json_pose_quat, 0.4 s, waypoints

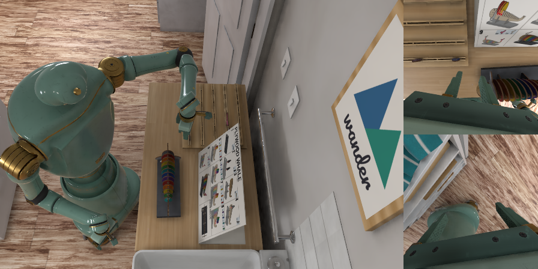R 320 -221 610, 0 0 -100, 0 -100 0, 110. L 437 268 957, 1 0 -100, 31 -95 1, 39. Base. Camera 842 -410 2200, -24 48 -85, 85 52 5
{"right": {"position": [0.320, -0.221, 0.610], "rotation": [0.001, 1.000, 0.000, 0.000], "gripper": 0.110}, "left": {"position": [0.437, 0.268, 0.957], "rotation": [0.003, 0.988, 0.155, 0.003], "gripper": 0.039}, "base": [0.000, 0.000, 0.000]}

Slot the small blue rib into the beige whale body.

{"left": {"position": [0.419, 0.321, 0.893], "rotation": [0.000, 0.961, 0.278, -0.002]}}
